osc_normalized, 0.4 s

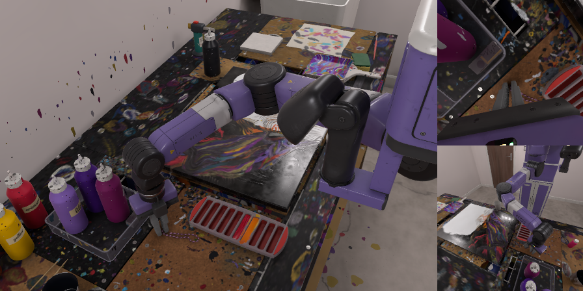R 848 159 14, 0 0 -100, -52 -85 0, 9. Camera 376 634 880, 37 -64 -67, -89 -46 -5

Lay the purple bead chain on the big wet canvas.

[-0.005, -0.003, -0.006, 0.000, 0.000, 0.000, 0.78]
